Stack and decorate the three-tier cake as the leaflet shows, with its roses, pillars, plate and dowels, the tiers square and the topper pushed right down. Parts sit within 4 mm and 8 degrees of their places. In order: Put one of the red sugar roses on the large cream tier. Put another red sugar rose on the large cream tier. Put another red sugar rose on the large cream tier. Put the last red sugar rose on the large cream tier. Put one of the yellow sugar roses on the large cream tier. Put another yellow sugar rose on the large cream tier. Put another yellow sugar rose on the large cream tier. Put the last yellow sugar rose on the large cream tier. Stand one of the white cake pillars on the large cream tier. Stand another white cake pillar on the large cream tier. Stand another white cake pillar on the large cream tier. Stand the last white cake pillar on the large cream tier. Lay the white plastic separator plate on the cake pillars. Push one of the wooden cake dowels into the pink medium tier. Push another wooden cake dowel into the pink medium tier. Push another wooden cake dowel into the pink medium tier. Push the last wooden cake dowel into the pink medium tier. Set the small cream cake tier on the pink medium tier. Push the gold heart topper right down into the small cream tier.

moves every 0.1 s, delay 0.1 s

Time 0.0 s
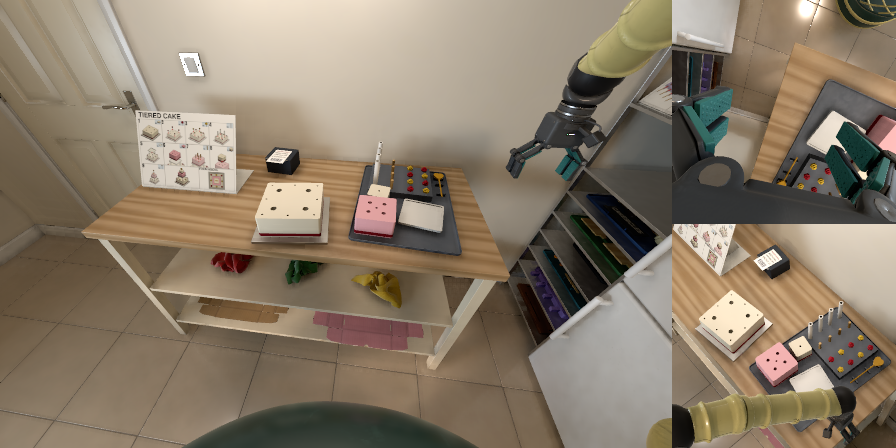C542 R630587396500600499400500510112e580473303 E506542

hold
B501500504
B505500513
R499500501 B509500526
R498501503 B513500539
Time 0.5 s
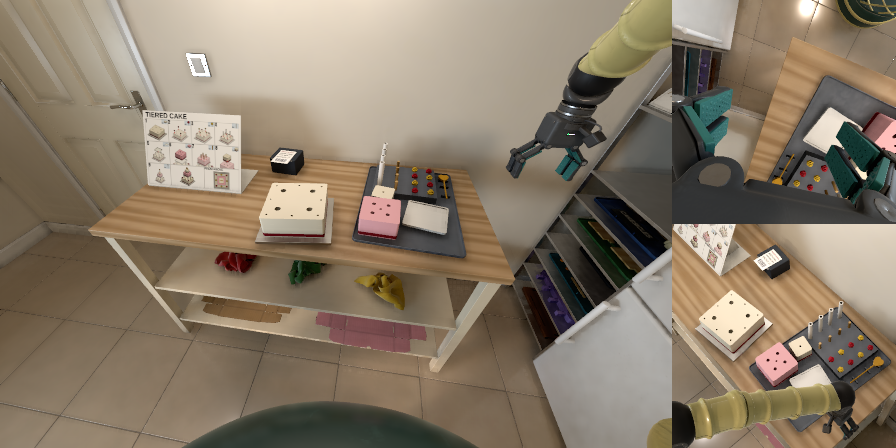C541 R630587396500600500400500510112e580473302 E506542

R497500502 B518501551
B521501561
R498500502 B523501567
B525502571
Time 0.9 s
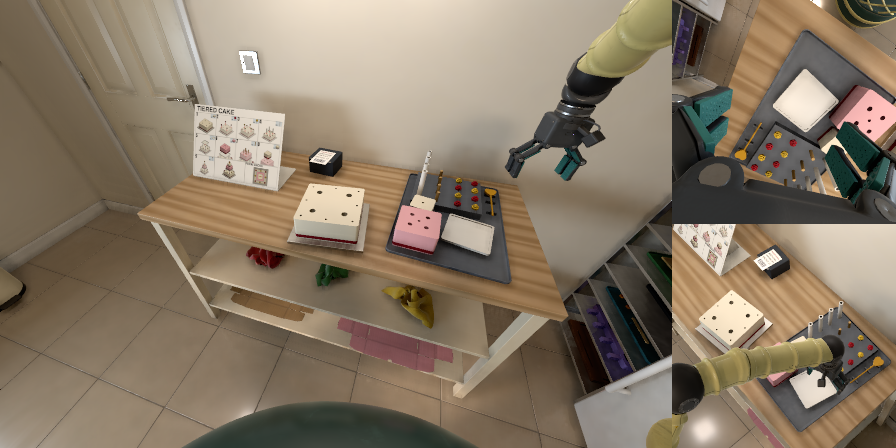C542 R630588396500600499400500510112e582473299 E506542

R499499500 B526502574
B526502573
B525502569
B523501564
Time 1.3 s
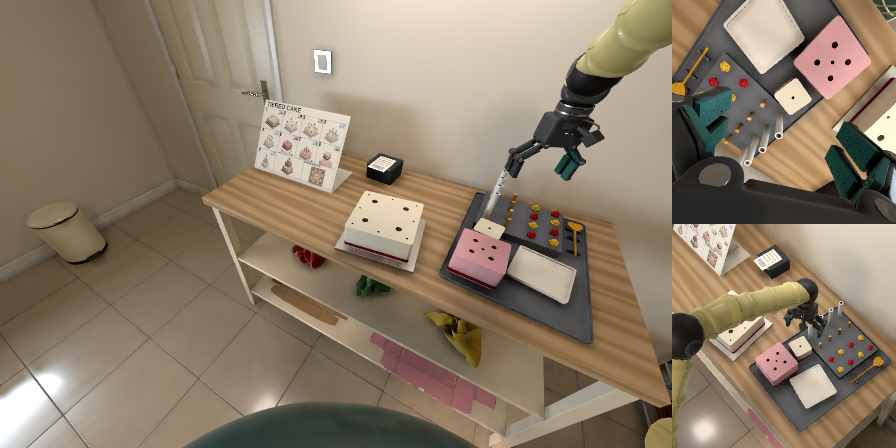C542 R630588397500600499400500510112e581473299 E506542

B520501556
B516501547
R500499498 B512501536
B508501523
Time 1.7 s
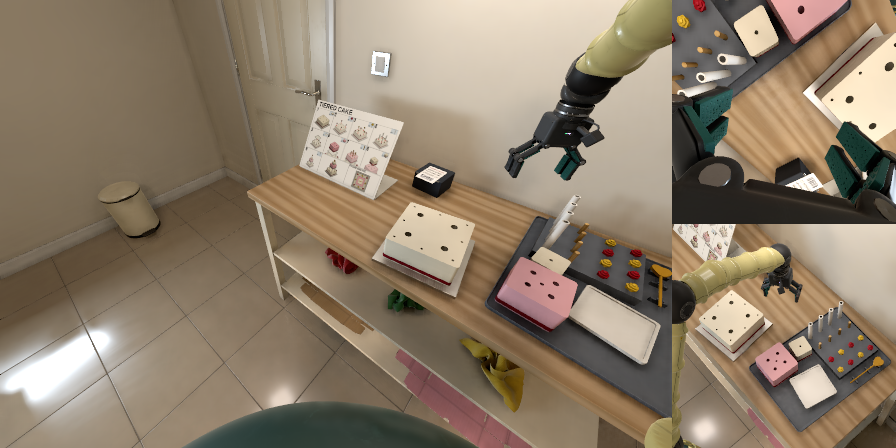C542 R630588396500600499400500510112e580473301 E506542

R501499498
R502499498
hold
hold
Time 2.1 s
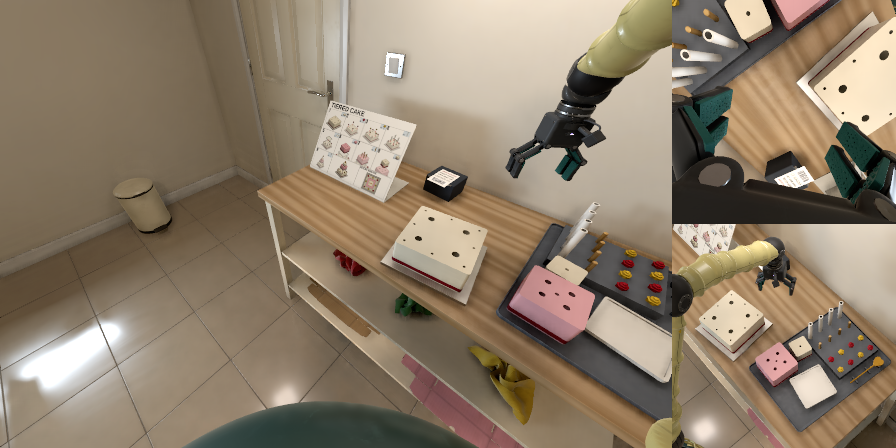C542 R630587396500600499400500510112e579473303 E506542

hold
hold
R500500499
hold
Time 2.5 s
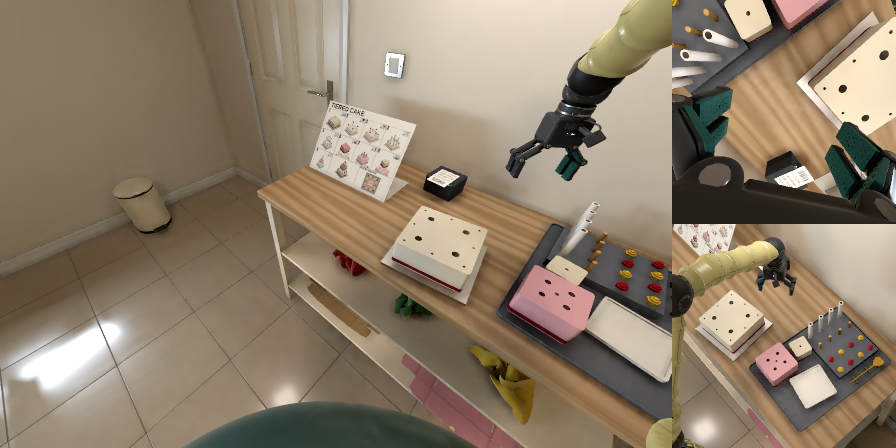C542 R630587396500600499400500510112e580473303 E506542

hold
hold
E498500
E482499
E453496
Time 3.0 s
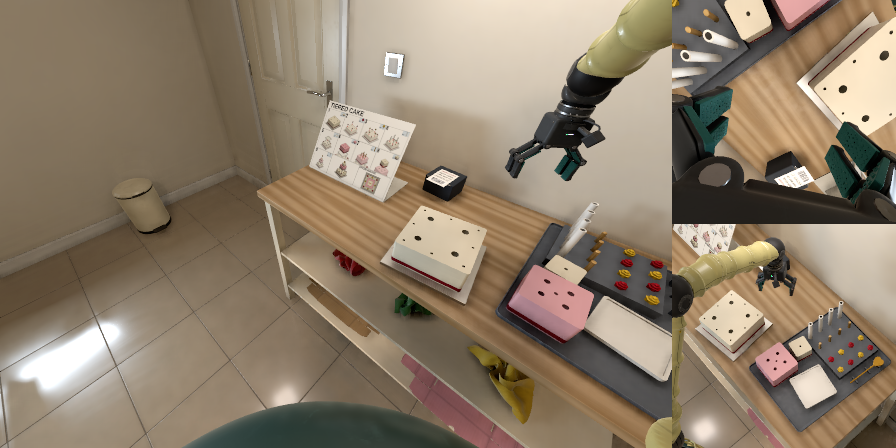C542 R629588397500600499400500509112e579473303 E505542

E419493
E392491
E380490
E385491
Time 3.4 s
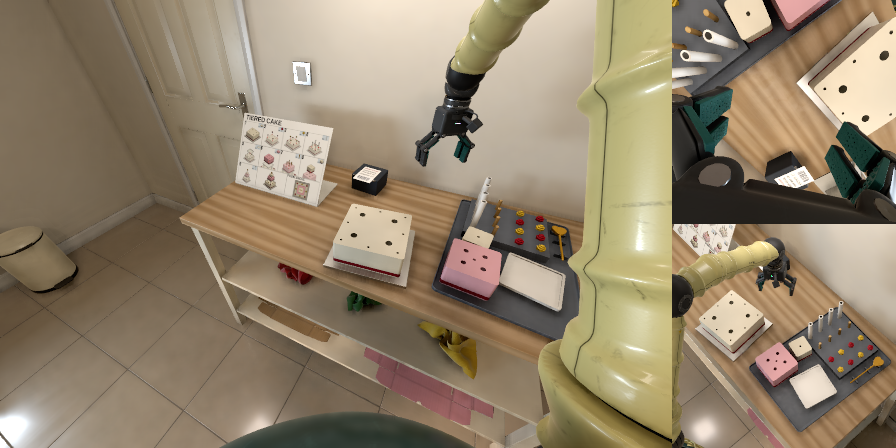C540 R564588430500600499403500475112e550474325 E485540

E408493
E444496
hold
hold
